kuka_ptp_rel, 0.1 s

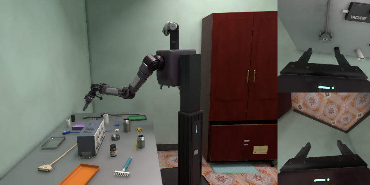R joints 8 0 21 114 -14 -92 0, 532 -361 181, 48 -14 -87, 16 98 -7, 92. L joints 32 19 5 61 21 -71 21, 638 523 94, 29 41 -87, -82 58 0, 79. Torso joints 787. Base. Camera -1086 1224 566, 78 -59 -19, -61 -79 -3

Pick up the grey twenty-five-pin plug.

R: PTP_REL {A1 -0.08, A2 -0.05, A3 0.07, A4 -0.01, A5 -0.27, A6 0.11, A7 0.20}
L: PTP_REL {A1 -0.08, A2 -0.07, A3 0.12, A4 -0.07, A5 0.06, A6 0.18, A7 -0.11}
